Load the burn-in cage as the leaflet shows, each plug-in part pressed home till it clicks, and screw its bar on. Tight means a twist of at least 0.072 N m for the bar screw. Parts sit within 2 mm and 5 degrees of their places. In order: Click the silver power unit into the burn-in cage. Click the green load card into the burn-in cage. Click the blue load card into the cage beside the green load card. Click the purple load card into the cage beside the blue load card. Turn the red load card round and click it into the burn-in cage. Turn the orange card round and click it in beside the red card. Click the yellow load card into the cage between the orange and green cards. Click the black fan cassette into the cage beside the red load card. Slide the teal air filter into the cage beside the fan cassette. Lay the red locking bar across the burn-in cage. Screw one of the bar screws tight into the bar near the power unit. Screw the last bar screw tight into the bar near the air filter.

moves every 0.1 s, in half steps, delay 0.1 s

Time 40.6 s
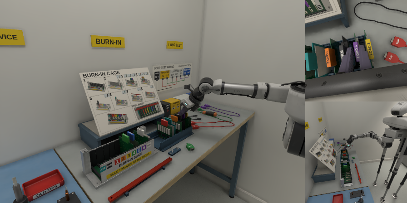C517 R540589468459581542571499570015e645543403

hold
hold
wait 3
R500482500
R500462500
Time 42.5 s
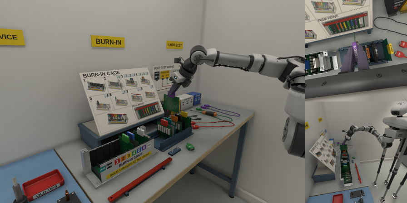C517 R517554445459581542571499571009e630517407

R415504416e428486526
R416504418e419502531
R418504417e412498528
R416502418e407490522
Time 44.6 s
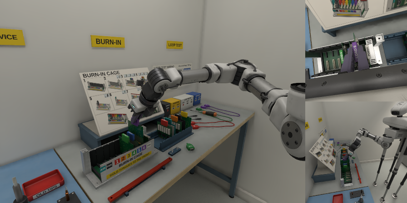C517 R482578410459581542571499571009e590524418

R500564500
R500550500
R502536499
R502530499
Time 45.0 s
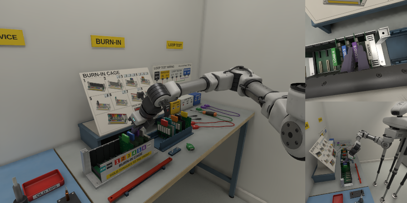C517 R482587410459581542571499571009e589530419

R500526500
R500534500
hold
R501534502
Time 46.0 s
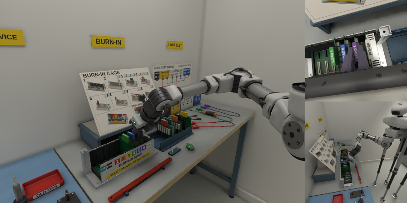C517 R482588410457579543571499571009e590531420

R500496500
hold
hold
R500496500499500498510
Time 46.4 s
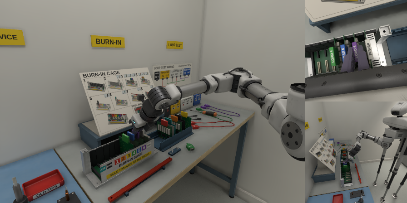C517 R482588410458580542571499571009e589530420

R500496500499500498506
hold
hold
hold
hold
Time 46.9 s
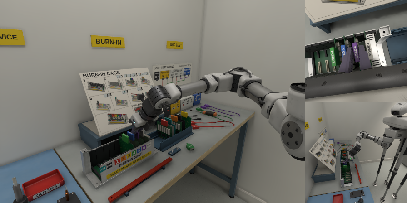C517 R482587410459581542571499571015e589530420

hold
hold
R500488500
R500470500
R501448502
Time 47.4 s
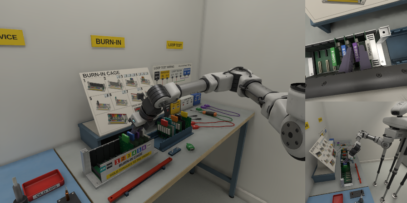C517 R482584410459581542571499571015e589529419

R507436505497500499500
R524448523491500491500
R545474544483500482500
R560498559476500477500
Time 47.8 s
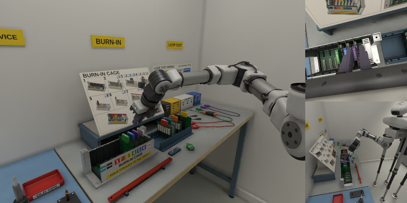C517 R488575416466587535571499571015e594524418

R567508564475500475500
R567514564474500473500
R567514564474500473500
R568514565474500473500
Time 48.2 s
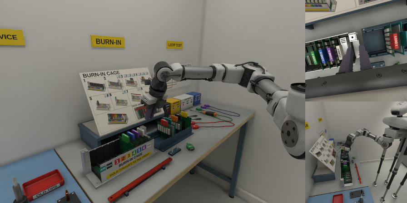C517 R500577427480596521571499571015e602526418

R570512564475500475500
R564514558475500475500
R554514548476500477500
R534520534485500485500
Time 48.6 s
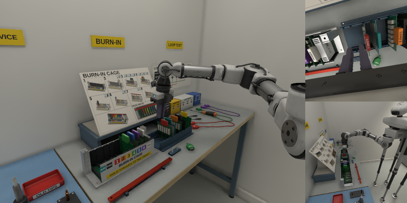C517 R514580440499600501571500571015e602527418

R520522521
R509516509501500497500
hold
hold
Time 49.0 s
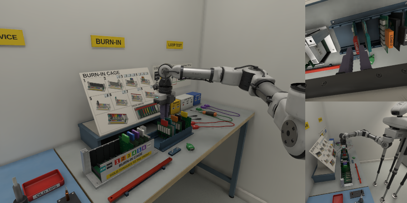C517 R515583442501600500571499571015e602529419

hold
R501508502
R501518502
R501528502500502500500
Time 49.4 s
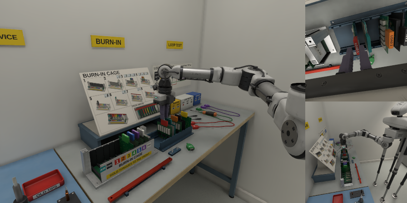C517 R516584442501600500571499571015e602530419

R501532502
R501528502
R501522502
R501512502
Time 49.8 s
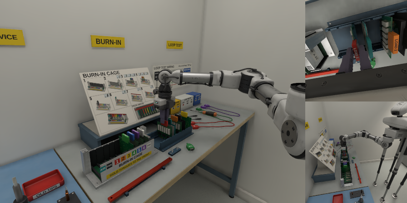C517 R516590443501600501571499570015e603532419

hold
hold
R500500500500500500485
hold
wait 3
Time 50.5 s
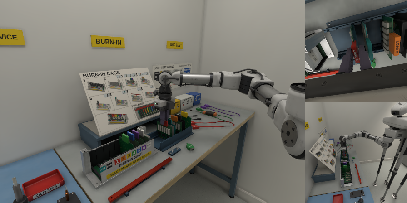C517 R516590443501600500571499570011e603532419

hold
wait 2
R499482498
R499460498
R499426498
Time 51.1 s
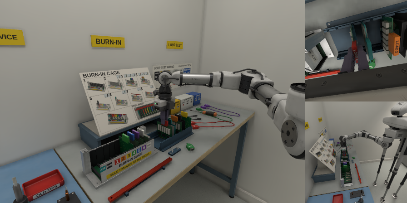C517 R516588443501600501571499570009e603531419

R499402498
R500384500
R499382498500496500500
R488398486500478500500
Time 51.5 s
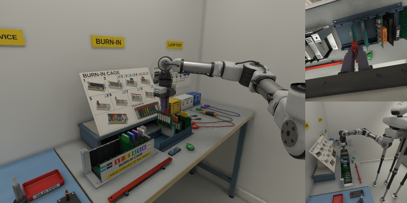C517 R516568443501600501571499570009e601520417

R473420472500456500500
R452456454500426500500
R438484441500402500500
R430504431500388500500
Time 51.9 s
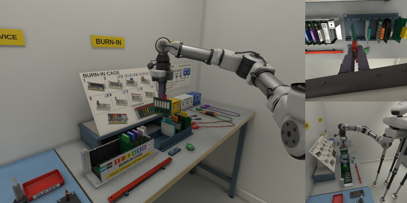C517 R509554436500600501540499592009e593517416

R429504429500386500500
R431504428500386500500
R429502429500386500500e436496492
R429504429498386501500e434492488
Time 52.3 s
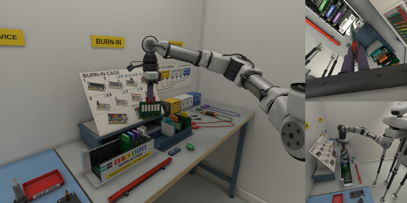C517 R495555421501600501462500592009e580519416

R429502429498386501500
R430502431500386500500
R430502431501386502500
R429502429498386501500e426502477
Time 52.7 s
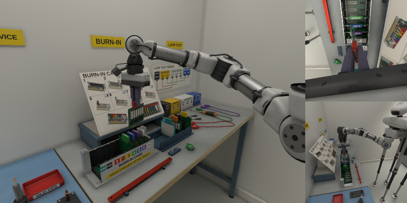C517 R480556407501600501407501537009e565520413

R429502429498386501500e429490471
R429502429501386502500e427492467
R434508434501392502500
R449534448500414500500
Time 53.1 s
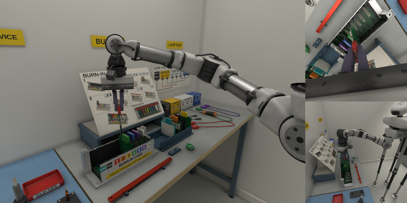C517 R466556393500600501409501459009e550519407

R465560465500442500500
R482564485500470500500
R494548494
R500526500
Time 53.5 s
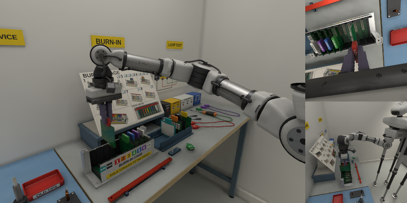C517 R459567387501600501429501429009e546526406

hold
hold
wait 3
R503498501
hold
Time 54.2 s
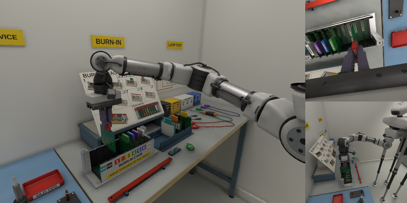C517 R460569387501600501429501429009e546526406

hold
hold
R499508498
R499520498
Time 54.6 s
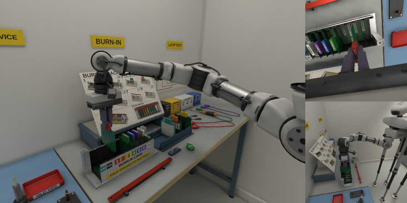C517 R460570387501600501429501430009e546526407

R499532498
R498542501
R501558502
R501570502
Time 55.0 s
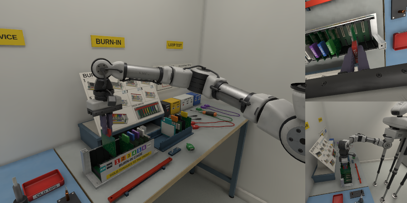C517 R460577387501600501429501430009e546530408

R500564500
R500548500
R502534499
R502530499
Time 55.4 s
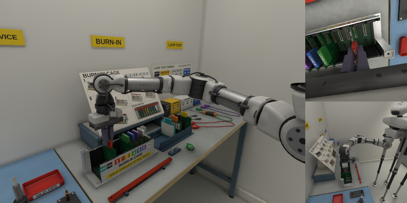C517 R460588387501600501429501429009e547536409

R502526499
R502528499
R502530499
hold
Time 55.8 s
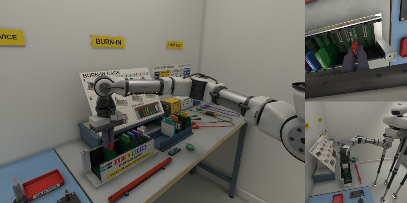C517 R460589386500600501429501429009e547536409

hold
R500514500
R499500503
R499496503
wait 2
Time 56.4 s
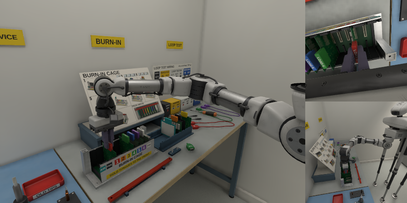C517 R460589386500600501429501429009e547536409

R498496501500500500510
R498496501500500500506
hold
hold
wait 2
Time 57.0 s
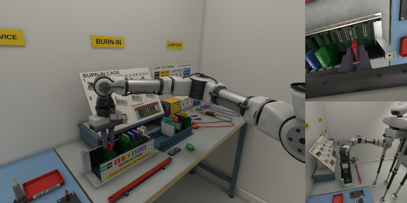C517 R460589387500600501429501429015e547536409

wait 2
R500484500
R501464502
R505438504
R514428513
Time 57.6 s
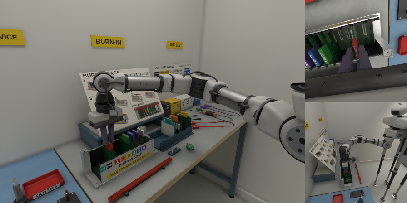C517 R460580387500600501429501429015e547532408

R540448540
R566478566
R582500583
R585504584
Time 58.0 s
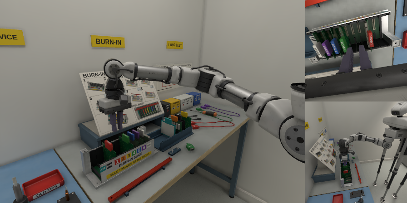C517 R471575398500600501429501429015e559529414

R584506582
R582506583
R583506585
R583506585
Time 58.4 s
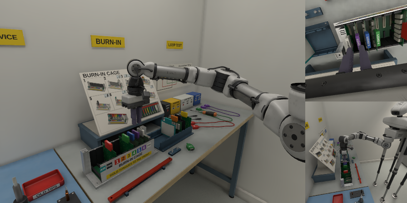C517 R488577415500600501429501429015e578531419

R584506582
R584506582
R582504583
R583504585
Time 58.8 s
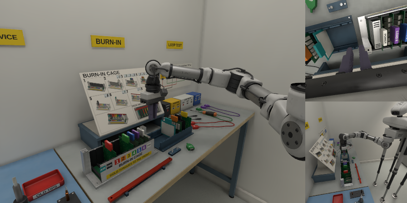C517 R507578434500600501429501429015e594533420

R582506583
R584506582
R581508581
R575510575
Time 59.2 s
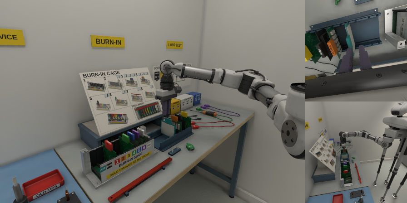C517 R524579451500600500429501429015e606534419

R555518554
R532522533
R511518512
hold
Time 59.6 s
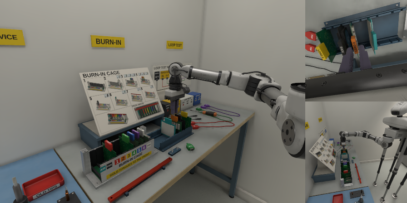C517 R530583457501600500429501429015e611536418

R500500500
hold
R500500500
R500508500
R502518499
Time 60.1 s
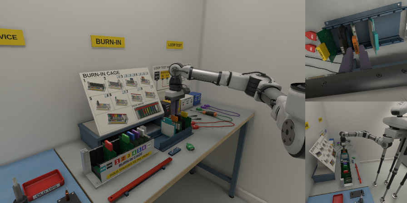C517 R530583457501600501429501429015e611536418

R502526499
R502532499
R501528502
R501522502e503520501
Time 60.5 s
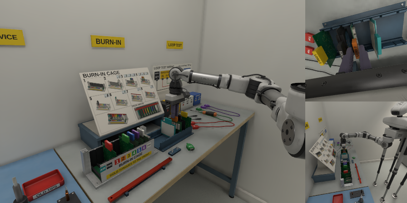C517 R530589457501600501429501429015e612539418

R501512502
hold
hold
R500498500500500500485
hold
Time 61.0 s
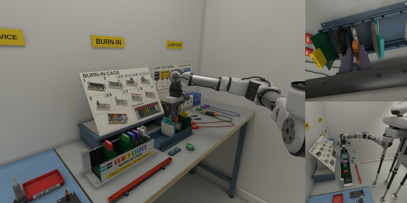C517 R531590457501600501429501429015e612541418

hold
hold
hold
hold
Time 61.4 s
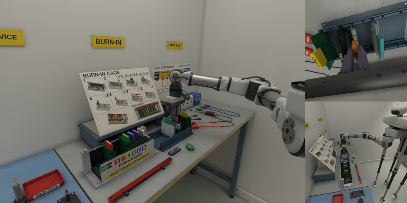C517 R531590457501600501429501429009e612541418

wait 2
R500484500
R500462500
R500426500
R499400498
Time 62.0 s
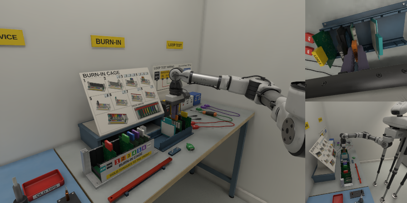C517 R531585457501600501429501429009e611537418

R499384498
R496384497500504500500e483418486
R485398485500520500500e478418485
R468418467500542500500e473436488
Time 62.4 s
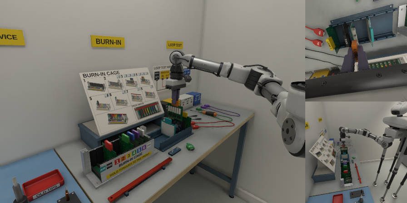C517 R530563456501600501428501431009e608522416

R444454444500572500500e465456494
R427486429500598500500
R418502422500608500500
R420504421498610501500e449484498
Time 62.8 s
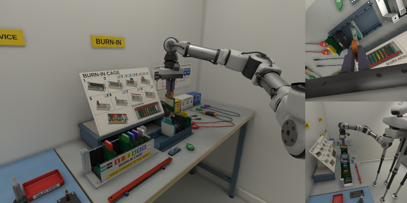C517 R516555443501600501401501488009e600514415

R420502421498612501500e445484496
R419502419498614501500
R416502418500614500500
R417502415500614500500
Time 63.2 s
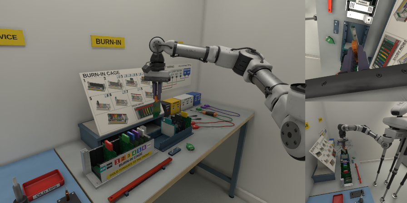C517 R502555428501600500415501553009e588510413

R418502417500614500500e430478484
R419502419500614500500e424504491
R417504420500614500500e417524495
R416504418500616500500e415516487
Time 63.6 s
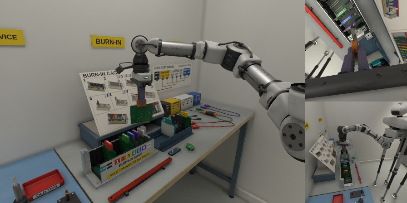C517 R485556412501600500479500598009e572509411

R418502417500616500500e415506478
R422504420500612500500e417506473
R435528435500590500500e433514478
R453554455500564500500
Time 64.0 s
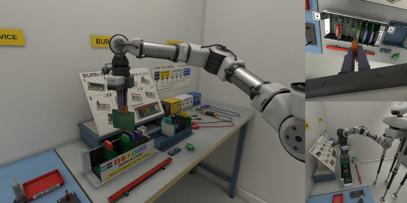C517 R467558394501600500559499581009e556511406

R477562479500536500500
R493550492
R500528500
hold
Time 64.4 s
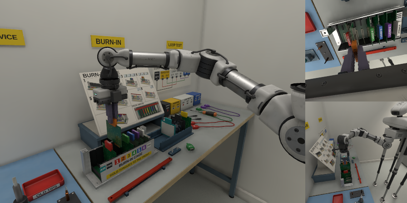C517 R464568391501600500571499571009e553514406

R500500500
hold
R500500500
R501508502503500501500
R502518504
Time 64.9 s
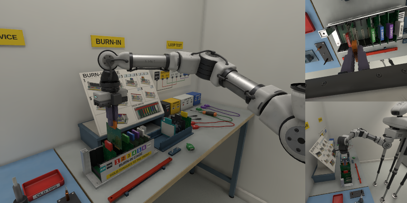C517 R464569391500600501571499571009e553514406

R502530504
R500540500
R500556500
R500568500
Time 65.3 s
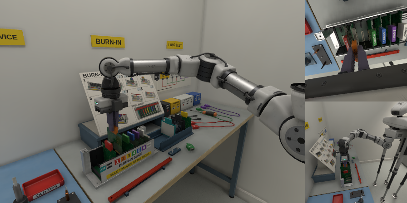C517 R464577391501600501571499571009e553518408

R500564500
R500552500
R500538500
R502530499
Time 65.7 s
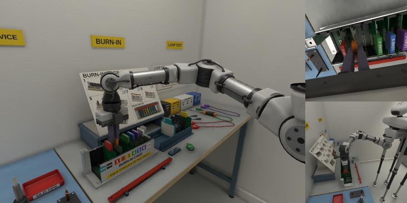C517 R464588392500600501571499571009e552523409

R502526499
R502532499
R503532501
R503532501
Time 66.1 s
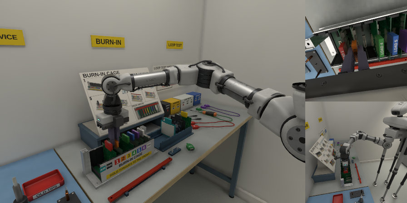C517 R464589391499600502571499571009e552523409

hold
hold
R503514501
R501500502
R501496502
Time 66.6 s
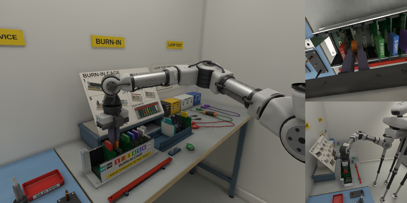C517 R464589391500600502571499571009e553523409

hold
hold
R501496502499502498510
R501496502499502498506
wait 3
